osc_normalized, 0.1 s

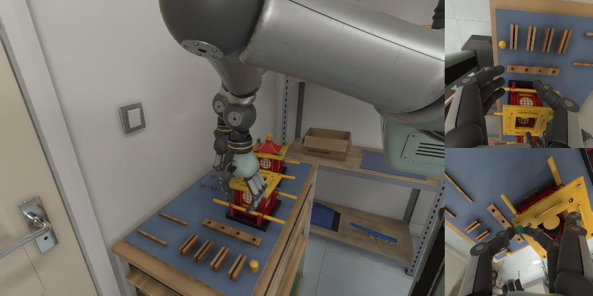R 520 90 183, -1 -2 -100, -51 -86 3, 12, tips 0 -15 144, 23 86 142, 0 15 146, -23 78 145. L 419 209 188, 0 0 -100, 100 0 0, 49, tips 0 34 145, 23 -33 147, 0 -32 147, -23 -32 147. Base. Camera 188 670 556, 48 -79 -39, -86 -51 -5

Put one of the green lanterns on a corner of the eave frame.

[0.000, 0.000, -0.012, -0.010, 0.010, 0.000, 1.00, 0.000, 0.000, 0.000, 0.000, 0.000, 0.000, 0.000, 0.000, 0.000, 0.000, 0.000, 0.000, 0.000, 0.000, 0.000, 0.000, 0.000, 0.000, 0.22, 0.000, 0.000, 0.000, 0.000, 0.000, 0.000, 0.000, 0.000, 0.000, 0.000, 0.000, 0.000, 0.000, 0.000, 0.000]
